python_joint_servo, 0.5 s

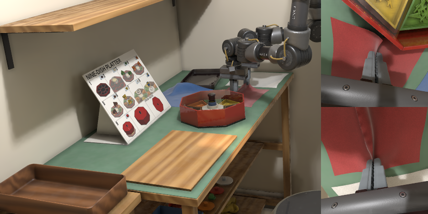R joints -5 1 -22 101 -6 -93 125, 362 -127 41, 5 3 -100, 99 -12 5, 2. L joints 3 -2 -33 92 -4 -92 -60, 383 51 41, 5 -4 -100, 99 -11 6, 2. Torso joints 940. Base. Camera -72 2077 695, 35 -88 -31, -94 -33 -10
right.servo_j([-0.083, 0.023, -0.386, 1.767, -0.098, -1.624, 2.176])
right.gripper.move(0.002)
left.servo_j([0.045, -0.034, -0.568, 1.614, -0.063, -1.606, -1.054])
left.gripper.move(0.002)
torso.move(0.940)
base.move(0.000, 0.000, 0.000)

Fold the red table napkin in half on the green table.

right.servo_j([-0.111, 0.035, -0.358, 1.935, -0.092, -1.615, 2.141])
right.gripper.move(0.000)
left.servo_j([0.027, -0.023, -0.547, 1.776, -0.076, -1.600, -1.064])
left.gripper.move(0.005)
